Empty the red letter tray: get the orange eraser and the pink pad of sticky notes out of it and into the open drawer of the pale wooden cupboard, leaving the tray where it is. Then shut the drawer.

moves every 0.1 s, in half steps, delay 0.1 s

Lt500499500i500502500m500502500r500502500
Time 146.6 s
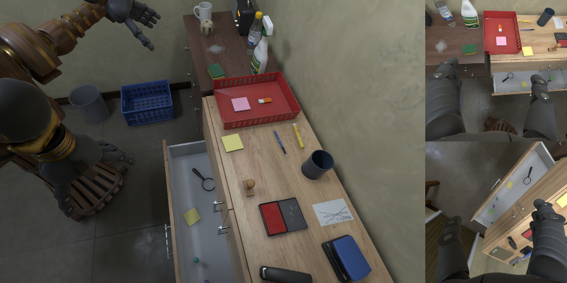C559 R442611291500600500555500583126t500425645i523574647m500574647r477574647e362581305 L452607421569572505508499400126t500576645i523426647m500426647r477426647e399613489

Lt500502498i500502499m500504500r500504500
Lt500489503m500519505r500519505
Lt500486505i500503500m500520505r500520505
Lt500484505i500505500m500520504r500520504
Lt500487503i500506500m500514501r500520502
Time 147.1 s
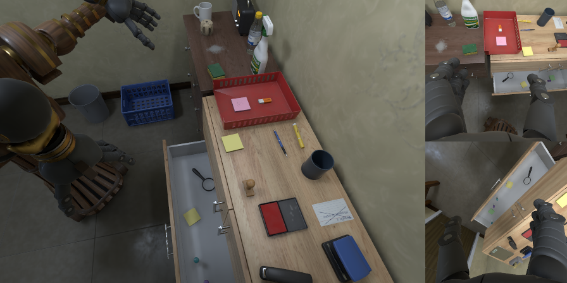C559 R442610291500600500555500583126t500425645i523574647m500574647r477574647e362581305 L452607421569572505508499400102t500565648i523430646m500445651r477445651e399613489

Li500504500m500510500r500520501
Lt500492501m500508499r500520500
Lt500492500m500508499r500520499
Lt500492500m500507499r500519498
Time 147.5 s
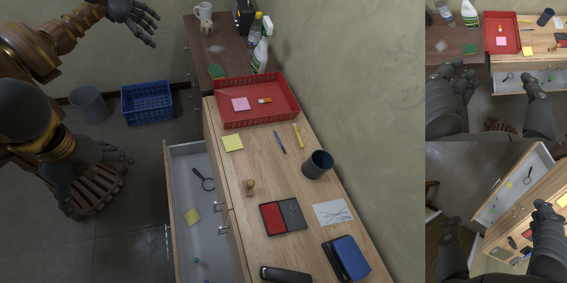C559 R442610291500600500555500583126t500425645i523574647m500574647r477574647e362581305 L452607421569572505508499400081t500556650i523434646m500457651r477468652e399613489

Lt500491499m500507498r500519496
Lt500490498m500506498r500519495
Lt500489498m500506498r500518494
Lt500488497m500506497r500518493
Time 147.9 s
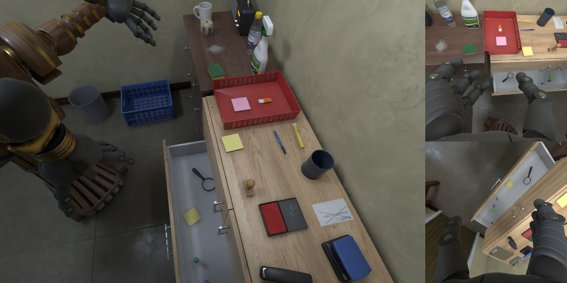C559 R442610291500600500555500583126t500425645i523574647m500574647r477574647e362581305 L452607421569572505508499400062t500545649i523434646m500465648r477490647e399613489

L504500499496500501500t500488496m500504498r500517492
L509498495490498503500t500491497r500516491e495494504
R500500500 L519498492483496505500r500516490
L524496491478494509500r500512490e503506497
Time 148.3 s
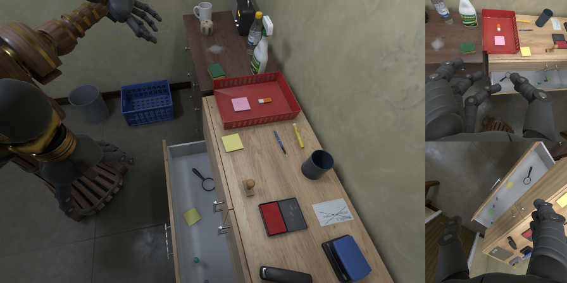C559 R442611291500600500555500583126t500425645i523574647m500574647r477574647e363582305 L453607421568573502510494401048t500534645i523434646m500469647r477507639e399613489

L535496485468492512500r500509492e498500501
L545496483460490514500r500505493e503504497
L552496478453488516500r500504494e507508496
L559496474447488518500r500503494e507508496
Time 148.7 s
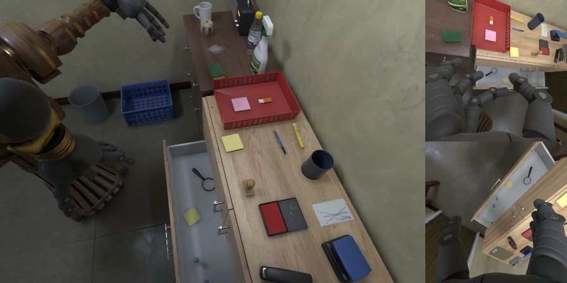C559 R442610291500600500555500583126t500425645i523574647m500574647r477574647e362581305 L463607416560578482520464409047t500533645i523434646m500469647r477518628e400614488

L561494474445486518500r500503494e512520492
L561492474443484519500r500502494e532540480
L561492474443486519500r500502494e527534484
L563494473445486518500r500501494e507518494
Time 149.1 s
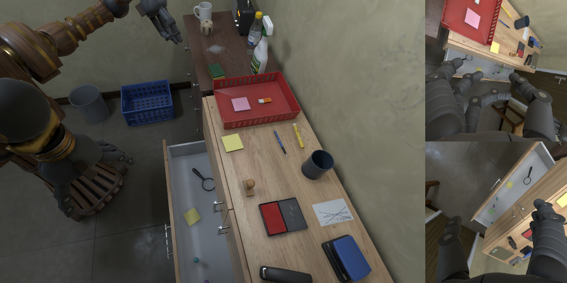C559 R442610291500600500555500583126t500425645i523574647m500574647r477574647e362581305 L477606410551573455536434435047t500533645i523434646m500469647r477521621e405620485

L562494476445484518500r500501494e503508497
L562492476445484518500r500501494e507514496
Re500502500 L562494477443486519500r500501494e510520493
L562496477443486519500r500501494
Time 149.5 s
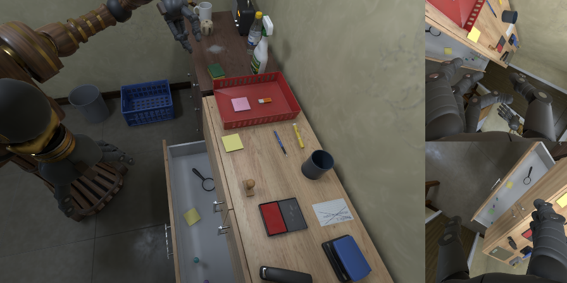C559 R442610291500600500555500583126t500425645i523574647m500574647r477574647e362581305 L491605404548556432553420472047t500533645i523434646m500469647r477522613e407623484

L561496480445484518500r500500494
L559496481445484518500r500500494
L556496484445486518500r500500494
L556498485445486518500r500500494
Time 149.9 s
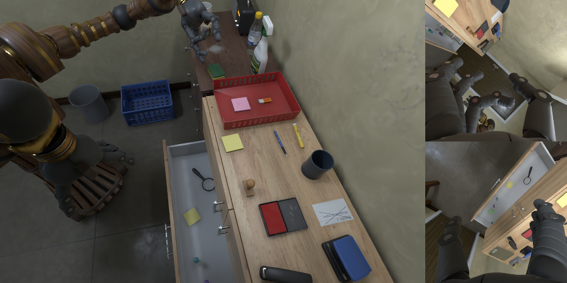C559 R442611291500600500555500583126t500425645i523574647m500574647r477574647e362581305 L503604400549534420565425508047t500533645i523434646m500469647r477523607e409629481

L557502487443484519500r500500494
L553504489443484519500r500499494
L548504492445486518500r500499495
L546504495445486518500
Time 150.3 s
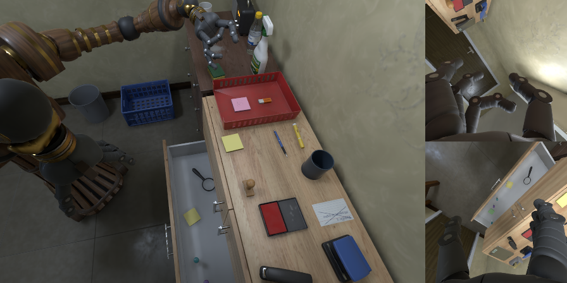C559 R442611291500600500555500583126t500425645i523574647m500574647r477574647e362581305 L516604397557502418572451548047t500533645i523434646m500469647r477522599e413641476

L546506499444486521500
L544510502444486521500
L543512506443486519500
L540512509445486518500
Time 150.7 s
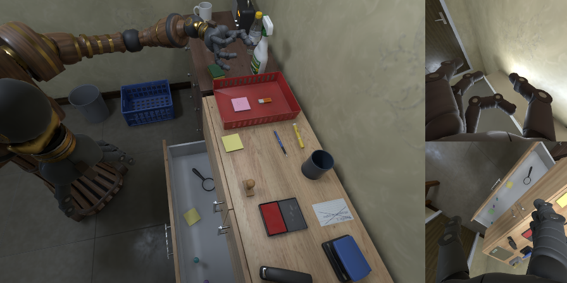C559 R442611291500600500555500583126t500425645i523574647m500574647r477574647e362581305 L527605398567478429571489570047t500533645i523434646m500469647r477522598e415652469

L536512510445486518500
L533512511443486519500
L532516516443486519500
L530516516445486518500
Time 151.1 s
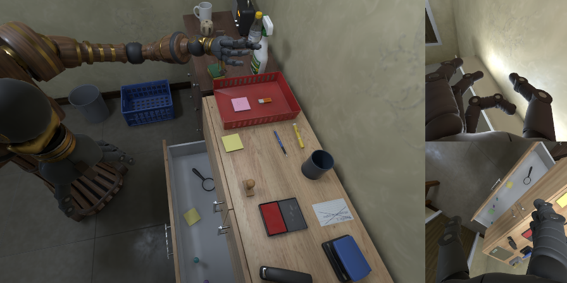C559 R442611291500600500555500583126t500425645i523574647m500574647r477574647e362581305 L535608402578462450562531572047t500533645i523434646m500469647r477522598e416662461

L527518519444486516500
L525520520442486517500
L523520520442486517500
L521522521443486519500
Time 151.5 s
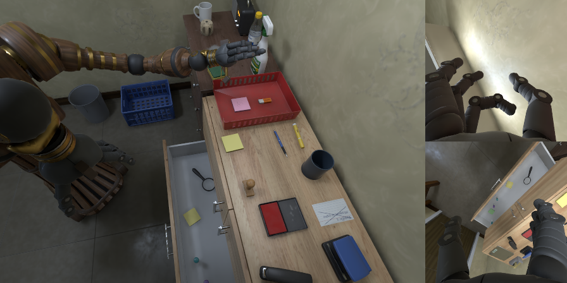C559 R442611291500600500555500583126t500425645i523574647m500574647r477574647e362581305 L541613407587456477549567556047t500533645i523434646m500469647r477522598e417670451

L518524520443486519500
L516524520444486516500
L514524521444486516500
L514526521442486517500
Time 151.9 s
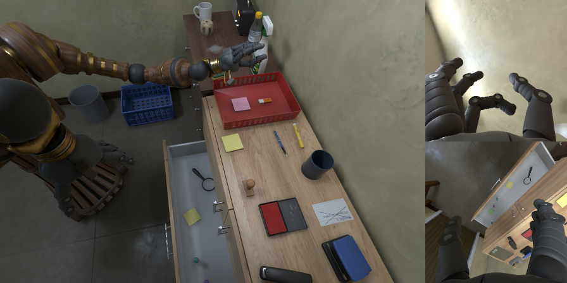C559 R442611291500600500555500583126t500425645i523574647m500574647r477574647e362581305 L545619412594465504533591525047t500533645i523434646m500469647r477522598e419674441

L514526519442486517500
L511528517442488517500
L510528518443486519500
L510526520445486518500
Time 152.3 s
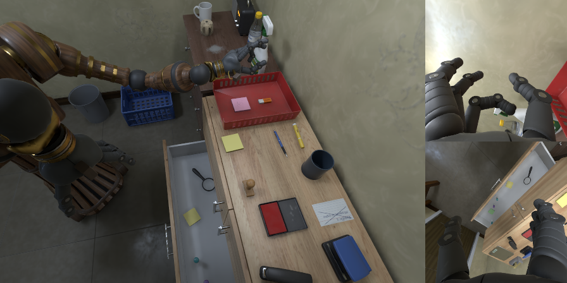C559 R442611291500600500555500583126t500425645i523574647m500574647r477574647e362581305 L548626417595485525520597484047t500533645i523434646m500469647r477522598e422673432

L510524518444486516500
L508526519443484519500
L507526517443484519500
L505524515445486518500
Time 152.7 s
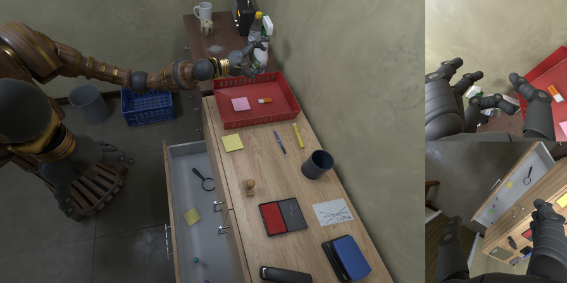C559 R442611291500600500555500583126t500425645i523574647m500574647r477574647e362581305 L550633421592512537512583445047t500533645i523434646m500469647r477522598e427668425

L502522514445486518500
L502522514445484518500
L501522512445484518500
L497520511445484518500
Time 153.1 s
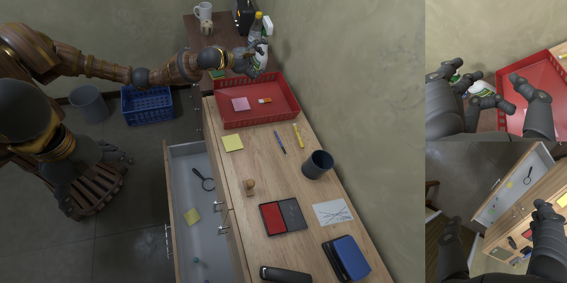C559 R442611291500600500555500583126t500425645i523574647m500574647r477574647e362581305 L551638424585537537510558419047t500533645i523434646m500469647r477522598e430662423

L494518508447484520500
L493518506451484519500
L495516506456486515500
L495512506462488513500
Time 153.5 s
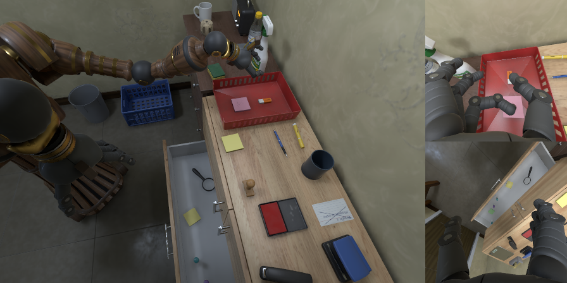C559 R442611291500600500555500583126t500425645i523574647m500574647r477574647e362581305 L550644425574563526516521404047t500533645i523434646m500469647r477522598e434651423

L493510504470492511500
L494508502476494509500
L496504501481494508500
L497502503487496504500
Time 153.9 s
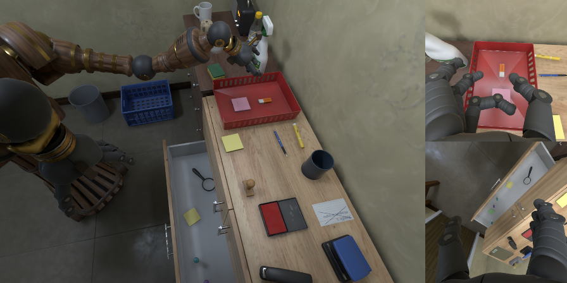C559 R442611291500600500555500583126t500425645i523574647m500574647r477574647e362581305 L548646425567572517521503402047t500533645i523434646m500469647r477522598e435647425

L499502502492498502500
hold
L499498498
hold
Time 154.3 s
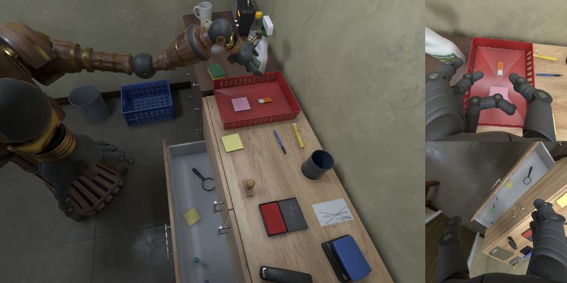C559 R442611291500600500555500583126t500425645i523574647m500574647r477574647e362581305 L548646426566573515522500402047t500533645i523434646m500469647r477522598e436646425

hold
hold
hold
L498498501
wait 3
R500502500e498506501 L501502502
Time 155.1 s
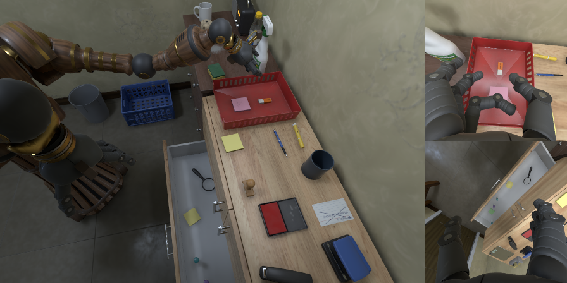C559 R442611291500600500555500583126t500425645i523574647m500574647r477574647e362581305 L548646425567573515522500402047t500533645i523434646m500469647r477522598e435646425

R500514500e500516500 L501514502e500514500
R498528501e500530500 L498528501e500530500
R498540501e497534503 L499540498e500542500
R500550500e499540502 L500550500e498546501
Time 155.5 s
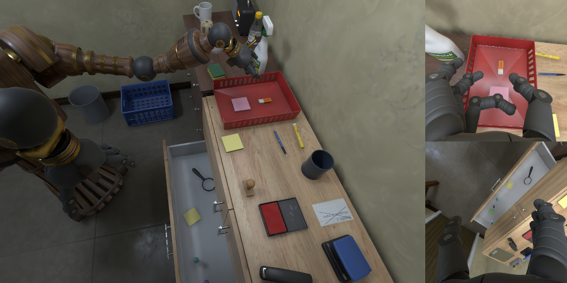C559 R442615291500600500555500583126t500425645i523574647m500574647r477574647e362585305 L548651426566573515522500402047t500533645i523434646m500469647r477522598e435650426

R498552501e502546499 L500550500e499548502
R498548501e502546499 L500546500e498546501
R498544501e500544500 L498544501e500544500
R498542501e500544500 L498542501e500544500
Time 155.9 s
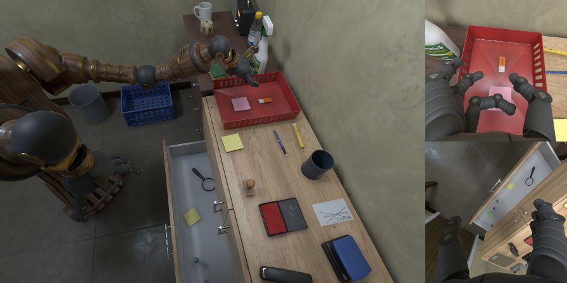C559 R442628291499600500555500583126t500425645i523574647m500574647r477574647e362597305 L548663426566573515522500402047t500533645i523434646m500469647r477522598e435663426

R498544501e500544500 L500542500e500544500
R498544501e500544500 L500544500e500544500
R498542501e500542500 L500542500e500544500
R498536501e498540501 L498536501e501540498
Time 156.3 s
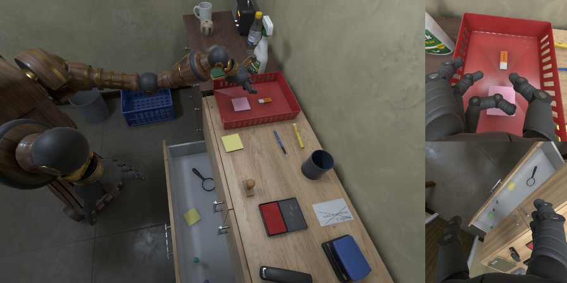C559 R442638291499600500555500583126t500425645i523574647m500574647r477574647e362607305 L548673426567573515522500402047t500533645i523434646m500469647r477522598e435673426

R496526499e499540498 L498526501e503534497
R498514499e501526498 L498512501
Re502508499
L500498500
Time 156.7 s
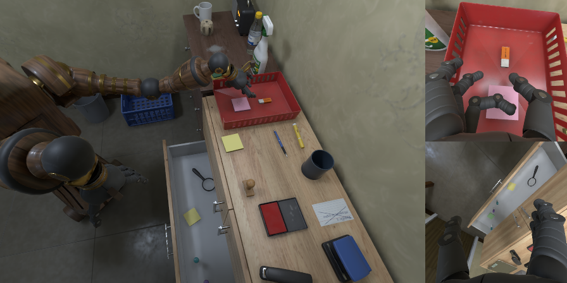C559 R442642291500600500555500583126t500425645i523574647m500574647r477574647e362613305 L548677426567573515522500402047t500533645i523434646m500469647r477522598e436677425

hold
hold
L502502499
L512504499
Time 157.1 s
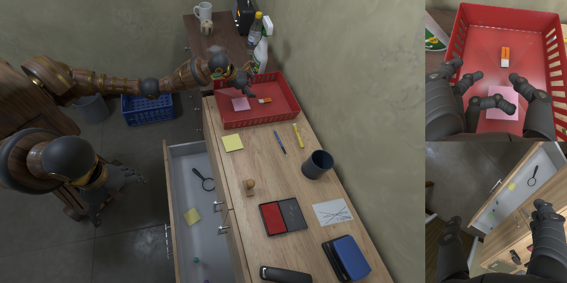C559 R442642291500600500555500583126t500425645i523574647m500574647r477574647e363613305 L548677426566573515522500402047t500533645i523434646m500469647r477522598e436677425

L526510496501500498500
L543518496501502496500
L555524496501502496500
L553530495500502494500
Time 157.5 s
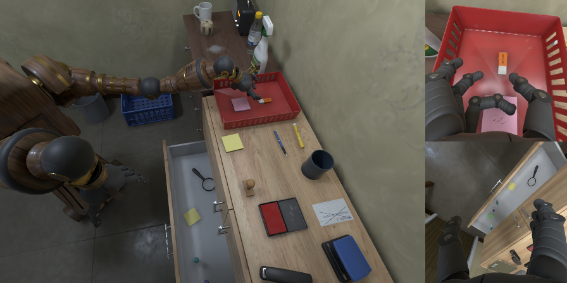C559 R442642291500600500555500583126t500425645i523574647m500574647r477574647e363613305 L558681425568572514521500402047t500533645i523434646m500469647r477522598e438669420

L543532496502502491500
L529528498503502491500
L516522497502502491500
L506514500
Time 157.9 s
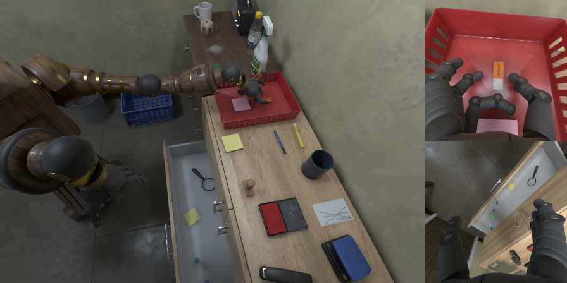C559 R442642291500600500555500583126t500425645i523574647m500574647r477574647e362613305 L564688424572568514519500402047t500533645i523434646m500469647r477522598e438666417

L502502501
hold
hold
hold
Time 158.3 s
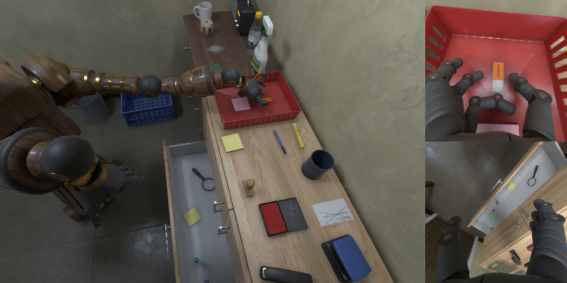C559 R442642291500600500555500583126t500425645i523574647m500574647r477574647e362613305 L565688424573567514519500402047t500533645i523434646m500469647r477522598e438666417

L500504500
L500508500500498500500
L498510501
L498510501
L498510501
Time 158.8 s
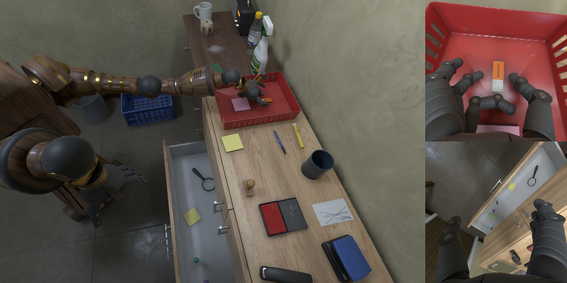C559 R442642291500600500555500583126t500425645i523574647m500574647r477574647e363613305 L565689424573567515520500402047t500533645i523434646m500469647r477522598e438667417

L500510500
L500512500
L500498500
hold
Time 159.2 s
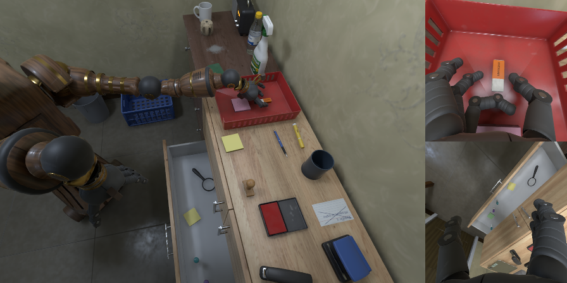C559 R442642291500600500555500583126t500425645i523574647m500574647r477574647e363613305 L565691424573567514520499402046t500533645i523434646m500469647r477522598e438668418

L500500500
hold
hold
hold
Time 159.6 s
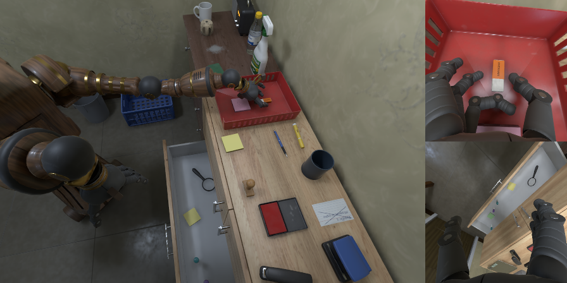C559 R442642291500600500555500583126t500425645i523574647m500574647r477574647e363613305 L565691424573567515520500402046t500533645i523434646m500469647r477522598e438668417

Lm500508500
Lm500512500
Lt500484500m500515498
Lt500483501m500515497
Lm500515496
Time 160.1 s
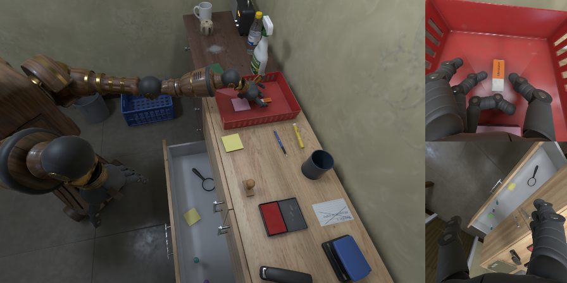C559 R442642291500600500555500583126t500425645i523574647m500574647r477574647e363613305 L565690424573567515520500402030t500528645i523434646m500480646r477522598e438668417

Lm500513497
Lm500513496
L501502502m500514495
Lm500513495
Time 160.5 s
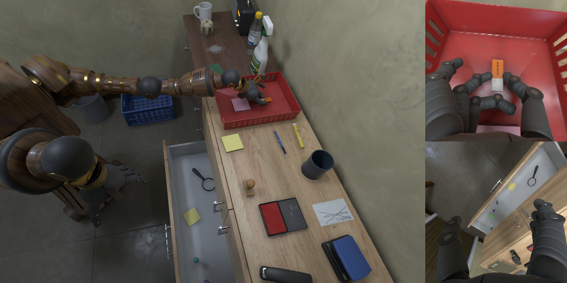C559 R442642291500600500555500583126t500425645i523574647m500574647r477574647e363613305 L565690424573567515520500402017t500521647i523434646m500486645r477522598e438668418

hold
hold
L493488498
L482472495t500493498
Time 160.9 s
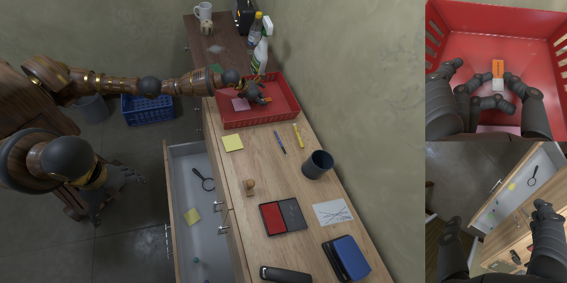C559 R442642291500600500555500583126t500425645i523574647m500574647r477574647e363613305 L564690424573567515520500402017t500522647i523434646m500487645r477522598e438669418

L464454492499502502500
L448442486499504502500
L434446480499504502500
L422460477497504505500
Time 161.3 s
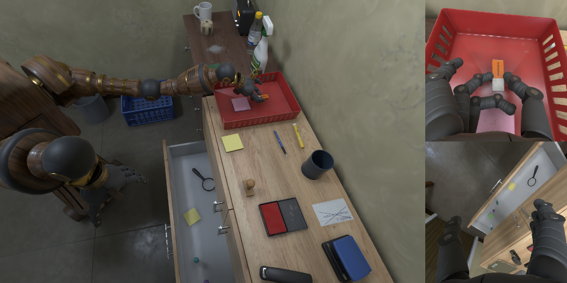C559 R442642291500600500555500583126t500425645i523574647m500574647r477574647e363613305 L557681422572568513519499402017t500522647i523434646m500488645r477522597e436675421

L413472474497504505500
L405480470497506505500
L399486469497506505500
L397490470495504504500
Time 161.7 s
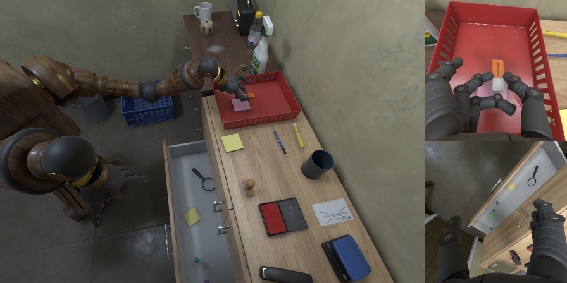C559 R442642291500600500555500583126t500425645i523574647m500574647r477574647e363613305 L538675416571570510515498401017t500522647i523434646m500488645r477522597e432687429

L397496470495504504500
L399500469497506505500
L399506467497506505500
L399512467495504504500
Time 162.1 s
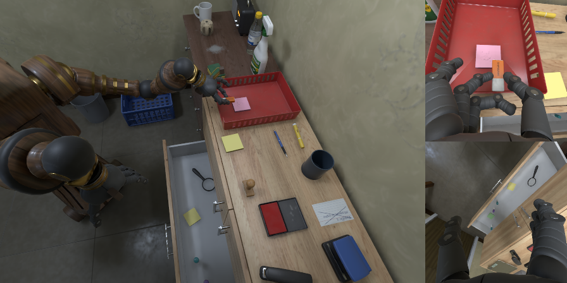C559 R442642291500600500555500583126t500425645i523574647m500574647r477574647e363613305 L516674409570571506512496401017t500522647i523434646m500488645r477522597e426694440

L401522467495504504500
L405532468497504503500
L413542465497504503500
L418554464495504504500
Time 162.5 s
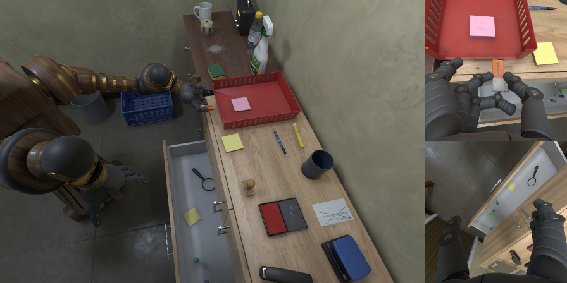C559 R442642291500600500555500583126t500425645i523574647m500574647r477574647e363613305 L491680401569572501508494401017t500522647i523434646m500488645r477522597e418699452

L433570464495504506500
L447582463
L464590463499498504500
L479596464500496506500
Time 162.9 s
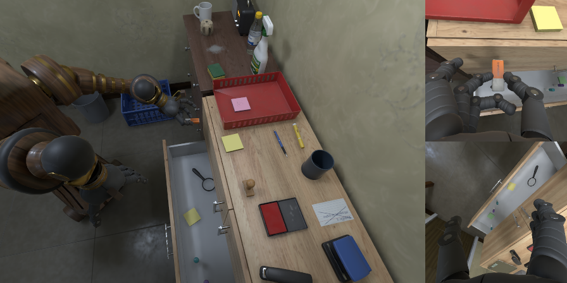C559 R442642291500600500555500583126t500425645i523574647m500574647r477574647e363613305 L477696392568574498507492401017t500522647i523434646m500488645r477522597e409712449

L490600465502496508500
L497600468502496508500
L501598466502496506500
L501598466504496505500
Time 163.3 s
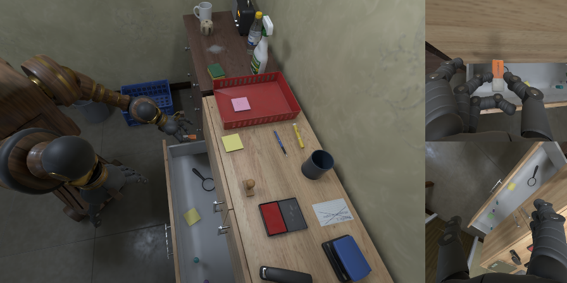C559 R442642291500600500555500583126t500425645i523574647m500574647r477574647e363613305 L476716386564577501510493401017t500522647i523434646m500488645r477522597e399726438

L502600466504494505500
L502598466502494506500
L501598466502494506500
L501598466500494506500
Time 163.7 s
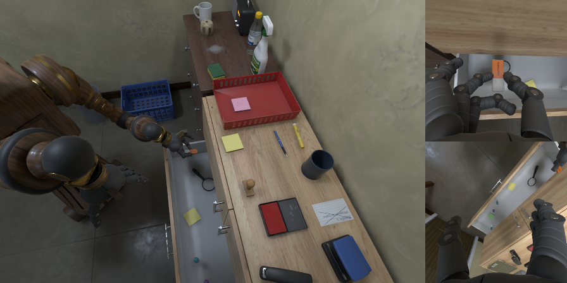C559 R442642291500600500555500583126t500425645i523574647m500574647r477574647e362613305 L476741377559580506515496401017t500522647i523434646m500488645r477522597e383738420

L500598465500496508500
L500598465500494508500
L500598465500494508500
L502598464500494508500
